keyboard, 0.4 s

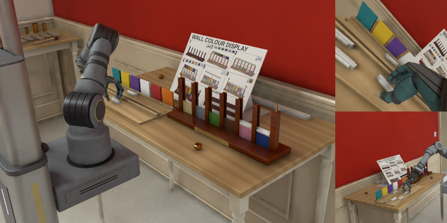R -266 645 1614, 0 100 0, 84 0 54, 31, tips 13 18 105, 18 62 106, 3 61 105. Base. Camera 1461, -2 41 91, 100 5 0

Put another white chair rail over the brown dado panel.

> d3 f2 w1 e1 x5 thumb 0 4 -1 index 0 -4 0 middle 0 -1 0
